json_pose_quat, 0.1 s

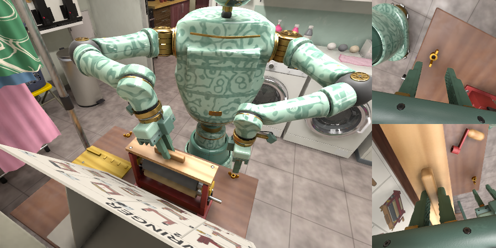R 511 -149 213, 8 31 -95, -94 34 3, 14. L 422 74 78, 0 0 -100, 99 -15 0, 39. Base. Camera 868 -64 619, -77 -8 -64, -11 99 1
{"right": {"position": [0.511, -0.149, 0.213], "rotation": [0.124, -0.564, 0.809, 0.107], "gripper": 0.014}, "left": {"position": [0.422, 0.074, 0.078], "rotation": [0.002, -0.758, -0.652, 0.001], "gripper": 0.039}, "base": [0.000, 0.000, 0.000]}

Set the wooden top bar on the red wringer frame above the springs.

{"right": {"position": [0.510, -0.149, 0.206], "gripper": 0.000}}
